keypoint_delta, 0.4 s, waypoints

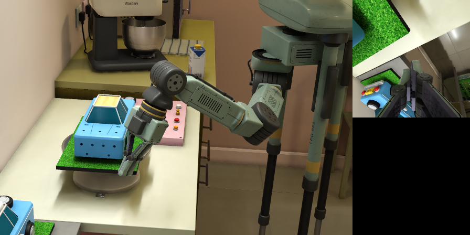R -93 667 1272, -38 91 -17, 77 21 -61, 0. Base. Camera 1662, 2 38 92, 100 -5 0

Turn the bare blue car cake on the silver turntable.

R500513508496499503503501497 B500500500
